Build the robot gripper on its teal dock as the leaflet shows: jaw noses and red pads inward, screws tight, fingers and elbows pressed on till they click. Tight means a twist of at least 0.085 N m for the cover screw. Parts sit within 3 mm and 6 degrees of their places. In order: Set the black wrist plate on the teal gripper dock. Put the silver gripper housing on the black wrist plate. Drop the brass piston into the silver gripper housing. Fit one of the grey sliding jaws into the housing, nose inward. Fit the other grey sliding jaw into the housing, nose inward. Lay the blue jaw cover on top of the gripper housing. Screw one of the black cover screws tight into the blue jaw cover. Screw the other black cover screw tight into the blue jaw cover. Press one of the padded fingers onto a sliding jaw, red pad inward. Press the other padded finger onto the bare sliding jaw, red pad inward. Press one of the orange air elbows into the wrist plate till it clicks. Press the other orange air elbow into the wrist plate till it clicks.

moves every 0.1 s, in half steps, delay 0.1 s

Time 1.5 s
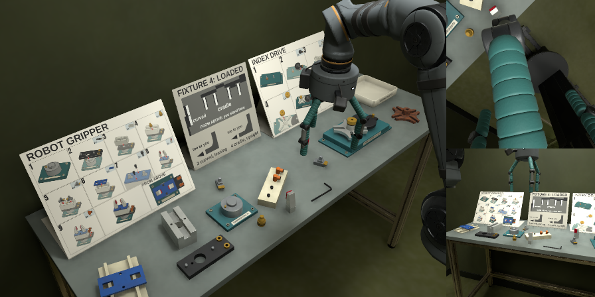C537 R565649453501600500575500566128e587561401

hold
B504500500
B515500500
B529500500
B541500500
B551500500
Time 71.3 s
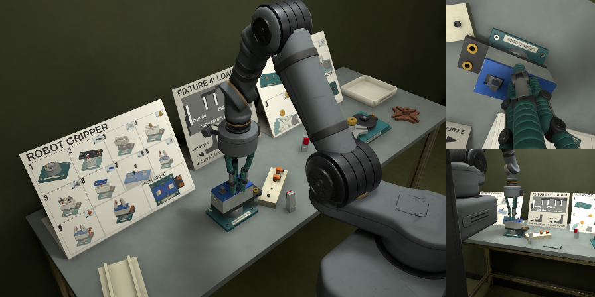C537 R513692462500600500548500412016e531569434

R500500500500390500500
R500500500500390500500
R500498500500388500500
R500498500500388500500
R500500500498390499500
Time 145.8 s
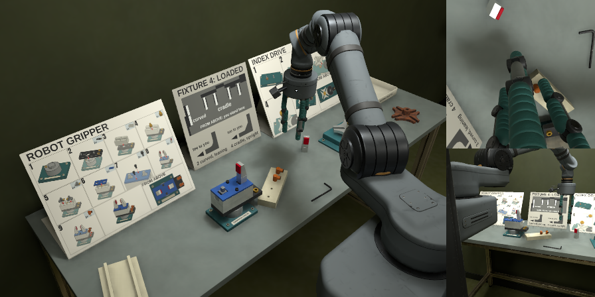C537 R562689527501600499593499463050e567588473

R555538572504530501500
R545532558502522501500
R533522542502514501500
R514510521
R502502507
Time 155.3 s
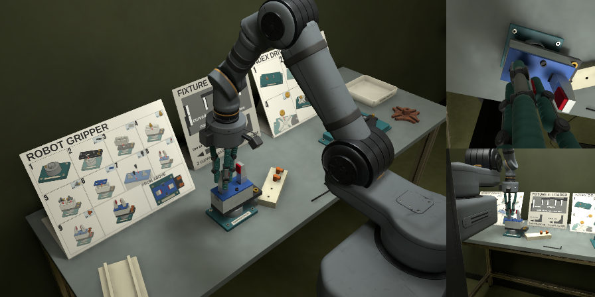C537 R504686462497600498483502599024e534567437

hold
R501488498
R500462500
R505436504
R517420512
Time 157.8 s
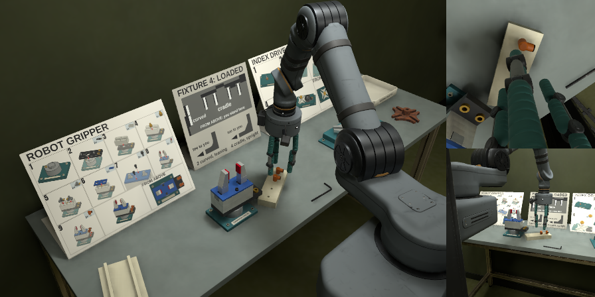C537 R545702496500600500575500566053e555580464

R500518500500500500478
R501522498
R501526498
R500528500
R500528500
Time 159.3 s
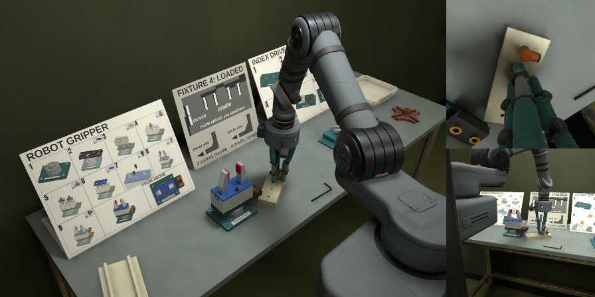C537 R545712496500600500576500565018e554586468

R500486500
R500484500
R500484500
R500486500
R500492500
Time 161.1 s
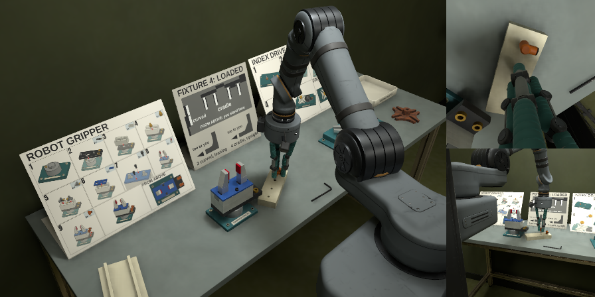C537 R543705494500600500570500571017e553579463

R452470445500414500500
R453472443500404500500
R454474446497408501500
R463490457497432501500
R474506469497458501500
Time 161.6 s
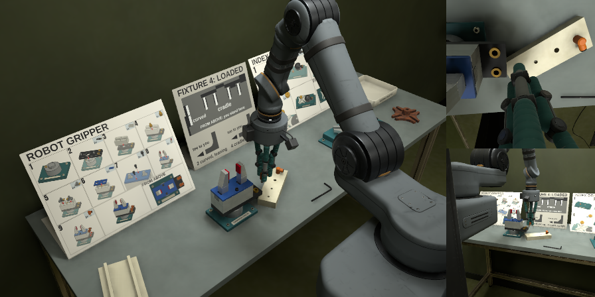C537 R532697480499600500504500600017e547572454

R486508485497480501500
R497504497500494500500
R500500500
hold
hold
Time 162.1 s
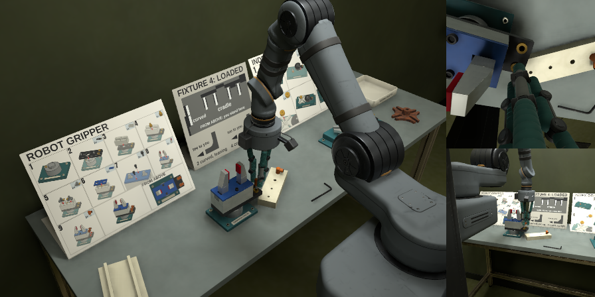C537 R529698476499600499484500599017e545572452

R499504502
R500508500
R500510500499500502500
R500508500
R500508500
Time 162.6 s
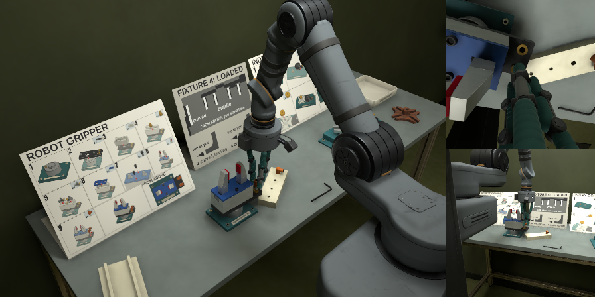C537 R529699476499600499484501599017e544574453

R500508500
hold
hold
hold
R500502500
R499504502500498500500
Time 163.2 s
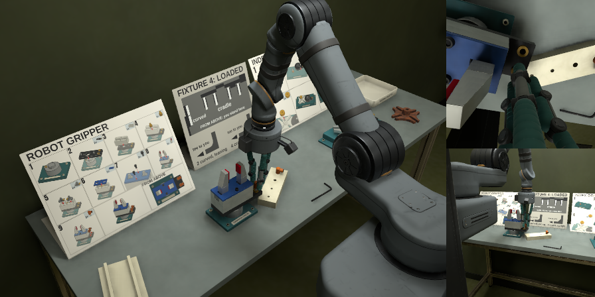C537 R529701476498600499484500599017e544574454

R499506502500496500500
R499506502500496500500
R497506501
R494504498
R492504498502498501500
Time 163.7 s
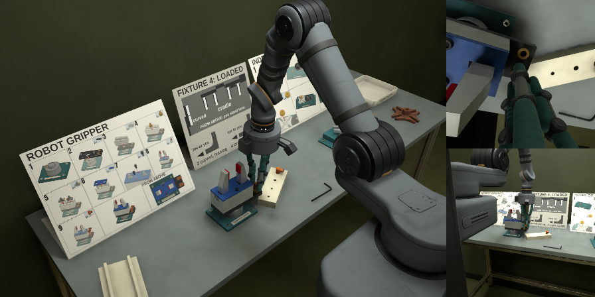C537 R528702477499600499482500598017e543576455

R491504495500498500500
R491506495
R493508496
R493510496
R493512496
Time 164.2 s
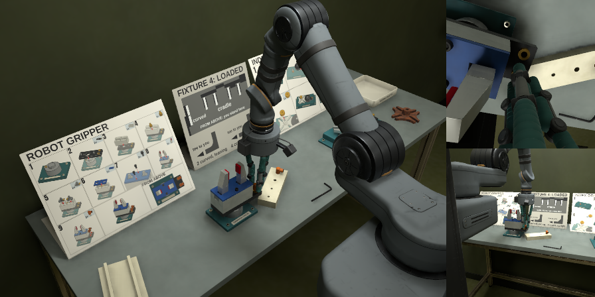C537 R528703476499600500481500598017e542576455

R493514496
R493518496
hold
R491514495
R491510495
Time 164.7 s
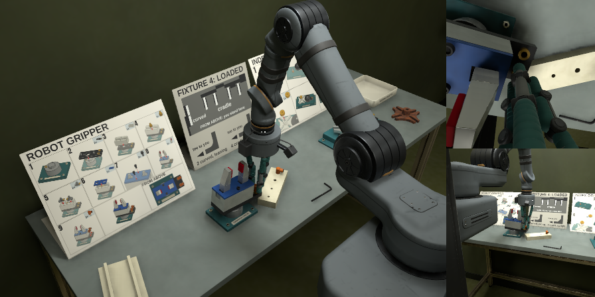C537 R528704477498600499481500598017e542577455

R493508496
R494506498
R496502499
R498500499
R499500502
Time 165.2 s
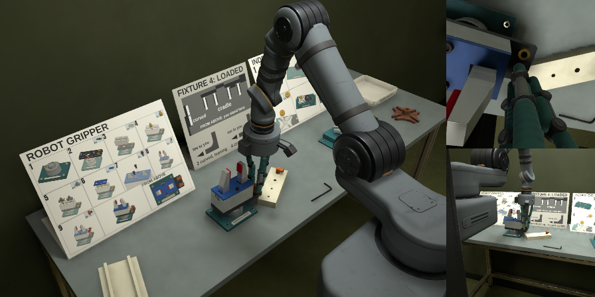C537 R528703477498600499481500598017e543577455

R501500503
R501500503
R501498503
hold
hold
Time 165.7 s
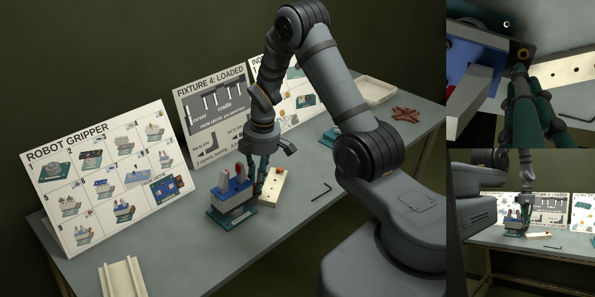C537 R528703477498600499481501598017e543576455

R500500500
hold
hold
R498500499
R494500498
R493500496
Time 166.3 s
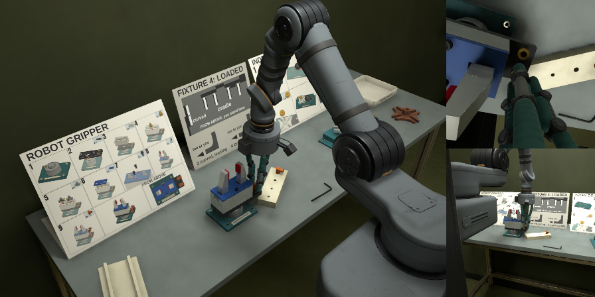C537 R528703477498600499481500598017e543576455

R493502496
R493504496
R493508496
R493512496
R493514496
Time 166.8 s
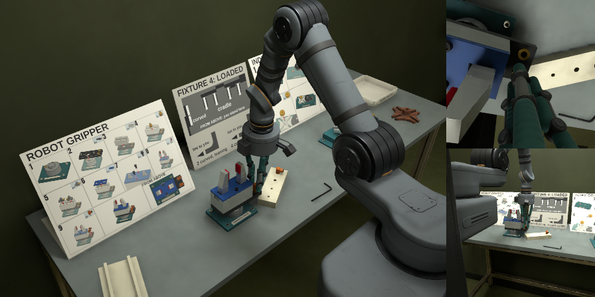C537 R528703477499600500481500598017e542576455

R493516496
R491520495
R491518495
hold
hold
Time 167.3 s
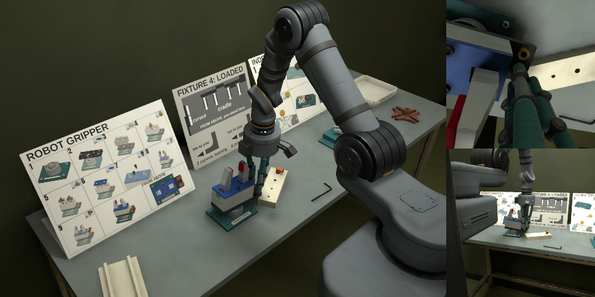C537 R528704477498600499481500598017e542577456

R491508495
R493506496
R494502498
R496500499
R498500499
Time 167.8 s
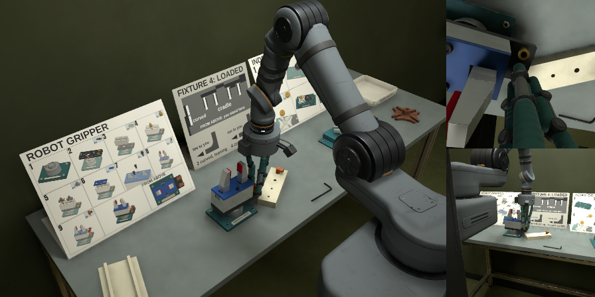C537 R528703477499600499481500598017e543576455

R499500502
R499498502
hold
hold
hold
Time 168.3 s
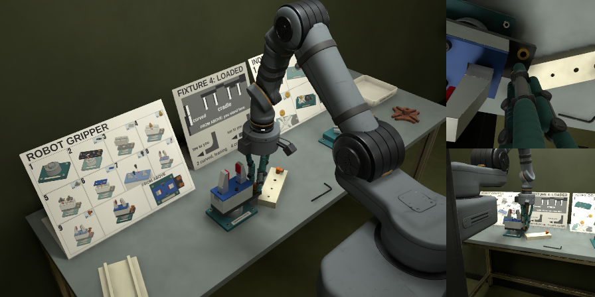C537 R528703477499600499481501598017e543576455

hold
R500500500
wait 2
R498500499
R495498496
R493500496
R494502494
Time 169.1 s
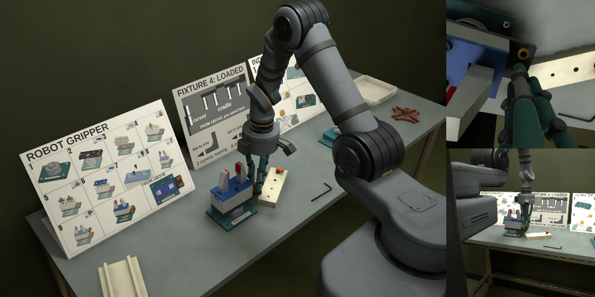C537 R528702477499600500481500598017e543576455

R494506494
R494510494
R493512496
R493514496
R493518496
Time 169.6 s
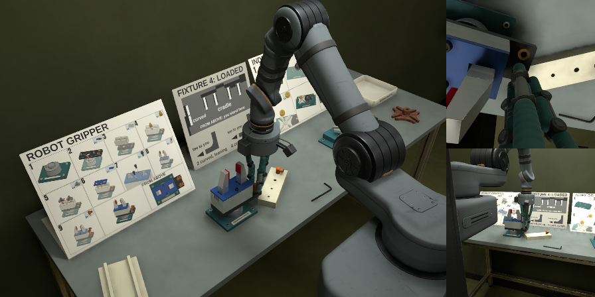C537 R528703477499600500481500598017e542576455

R491522495
R492520493
R490516493
R490512493
R491508495
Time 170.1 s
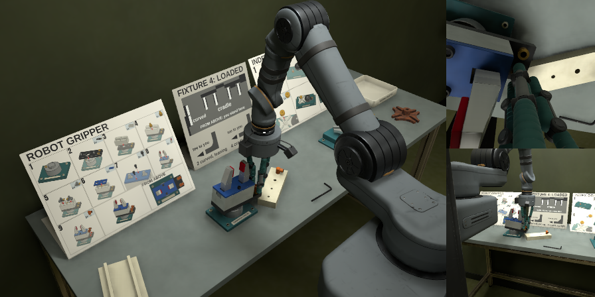C537 R528704477498600500482500598017e542577456

R493504496
R495500496
R496498499
R498498499
R500498500
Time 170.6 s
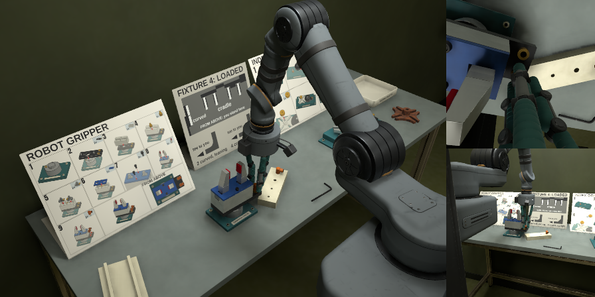C537 R528703477499600499481500598017e543576455

R500498500
hold
hold
hold
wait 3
R498500499
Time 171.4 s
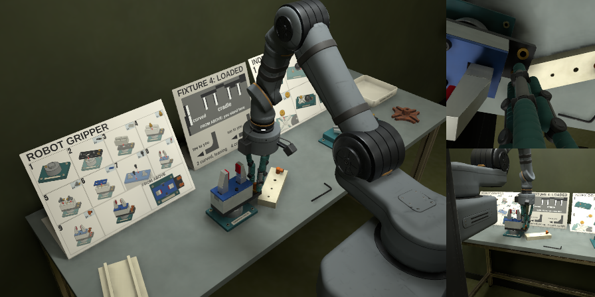C537 R528703477499600499481500598017e543576455

R495500496
R493500496
R494502494
R492506493
R492510493
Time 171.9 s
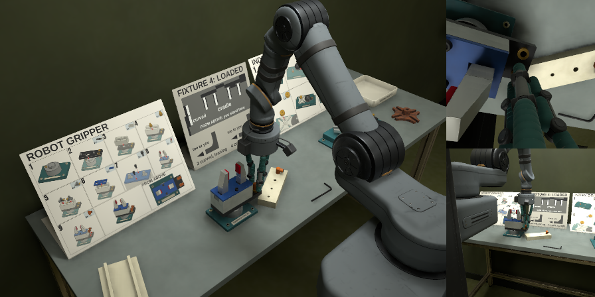C537 R528703477499600500482500598017e542576454

R493512496
R493516496
R491520495
R491522495
R490520493
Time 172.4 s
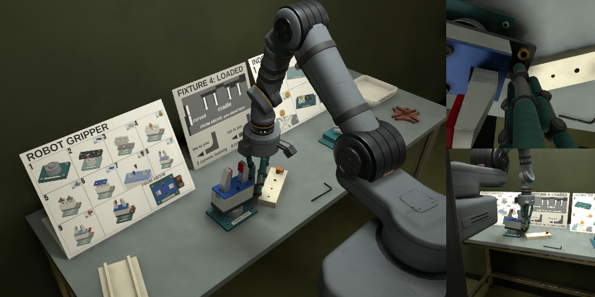C537 R528704477498600500482500598017e542577456

hold
R488510492
R490506493
R491502495
R493500496
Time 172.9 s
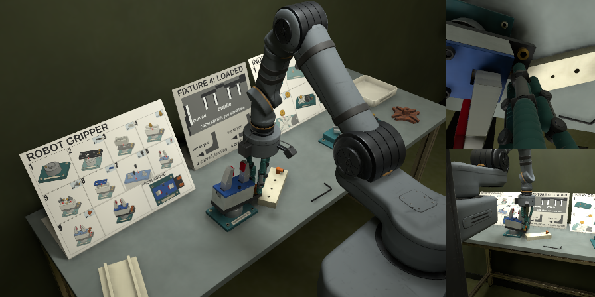C537 R529705477499600500482500598017e542577456

R494498498
R496494499
R498496499
R500498500
hold
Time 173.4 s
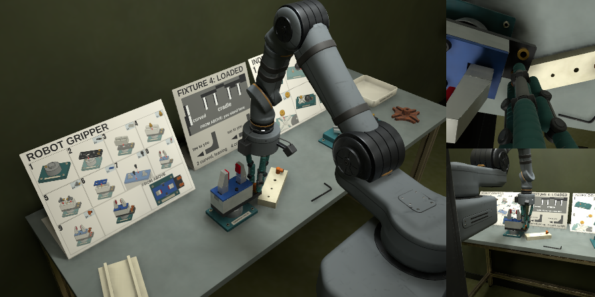C537 R528703477499600499481500598017e543576455

R500498500
hold
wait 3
R498500499
R495500496
R493500496
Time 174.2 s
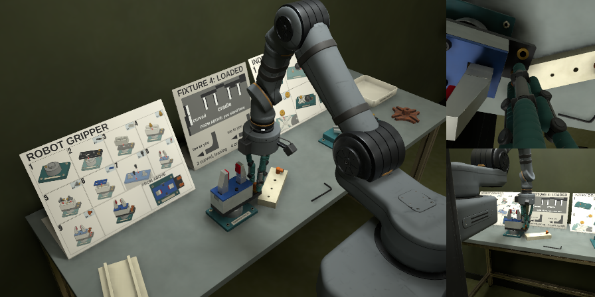C537 R528703477499600499481500598017e543576455

R494502494
R492504493
R492508493
R491512495
R491512495
